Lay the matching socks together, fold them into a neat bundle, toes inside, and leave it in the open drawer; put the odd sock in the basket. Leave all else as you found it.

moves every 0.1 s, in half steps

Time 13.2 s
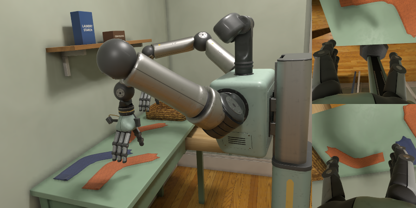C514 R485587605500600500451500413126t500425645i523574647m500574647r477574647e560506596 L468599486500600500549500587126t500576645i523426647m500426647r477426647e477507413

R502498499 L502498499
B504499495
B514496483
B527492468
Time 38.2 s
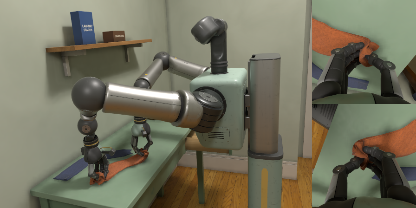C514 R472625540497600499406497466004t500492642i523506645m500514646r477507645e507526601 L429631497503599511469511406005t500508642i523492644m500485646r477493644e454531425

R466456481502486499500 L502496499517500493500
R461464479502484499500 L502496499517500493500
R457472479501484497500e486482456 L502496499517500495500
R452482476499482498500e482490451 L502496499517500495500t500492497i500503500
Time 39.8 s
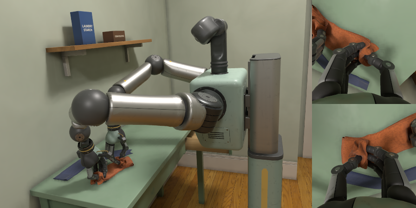C514 R446627525500600500422500438013t500485645i523514646m500515647r477515646e497528574 L429630497510595529470531410005t500507643i523494645m500485648r477495644e457536413

R494500496t500496500i500503500m500502500r500502500
R493502494t500495500i500505500m500505500r500504500
R496490495t500496500i500505500m500505500r500505500 Lr500503499
R500466500 Li500504498
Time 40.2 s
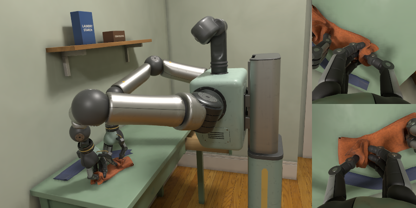C514 R444627524500600500421500438023t500479645i523520647m500519646r477519647e496529572 L429630497510595529470531410005t500507643i523494645m500484648r477495644e457536413

R512450508
R530452520 Lm500513495
R543456532e524464542 Li500503499
R547460537
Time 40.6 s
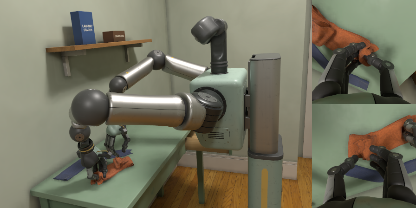C514 R448618527500600500421500438027t500477645i523522647m500522646r477522647e500521579 L429630497510595530470531410005t500507643i523495644m500484648r477496644e457536413

R537468528
R520484513 Lt500490495
hold
hold
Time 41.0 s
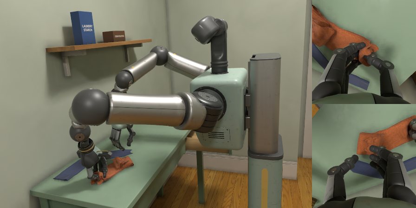C514 R454613531500600500421500438027t500477645i523522647m500522646r477522647e503518584 L429630497510595529470531410005t500507643i523495645m500484648r477496644e457536413

hold
hold
R503498503
R503498503 L503498503
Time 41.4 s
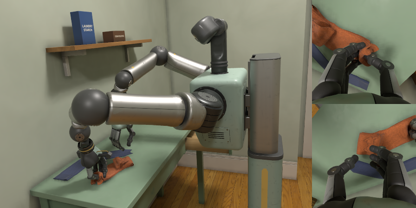C514 R454613532500600500421500438027t500477645i523522647m500522646r477522647e503518584 L429630497510595529470531410005t500507643i523494645m500484648r477496644e457536413

L503498503
hold
hold
R537492526500488500500t500496500i500503500m500504500r500503500 L508472510499504503500
R572488550500476500500t500493500i500507500m500507500r500507500 L513448516497508503500e502468516
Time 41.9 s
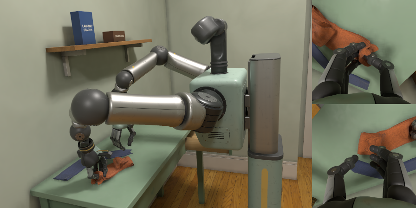C514 R457613533500600500424501435029t500476645i523523647m500523646r477522647e505517587 L429628497509595529469531410005t500507643i523495645m500484648r477496644e457535414

R588484562498472501500t500491500i500508500m500508500r500508500 L519440525496512506500i500503499e502460525
R588484562498472501500m500506500 L523444530494514507500
R584486557500472500500t500496500e556480568 L526452533492516507500
R583488555501472497500r500502500e560482562 L526460537492520507500
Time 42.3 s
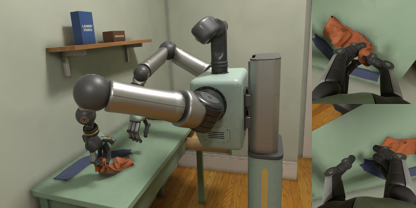C514 R475610547499600500439499421045t500468645i523530647m500530647r477530647e517513605 L434616504507597524459525412005t500507643i523496644m500484648r477496644e457527419

R583486555501474497500e562488563 L528464543492522507500
R581486556500474500500e566494562 L534470547490522508500
R566488546500472500500e558494548 L537478550489524509500
R548492532499470498500e540498529 L538488551488526507500
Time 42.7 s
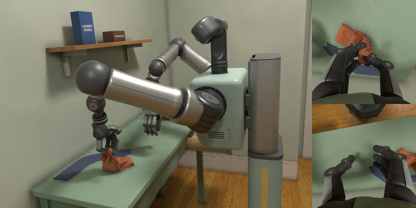C514 R491607559499600500457499410045t500468645i523531647m500531647r477531647e531511617 L440610513505599516443516419005t500507643i523496644m500485648r477496644e457519432

R526496515501468497500e521496515 L536496550488528507500
R509498505502466499500 L533504549490526506500
R500500500500466500500 L534514547490526506500
R499498498500466500500 L533524543490524506500
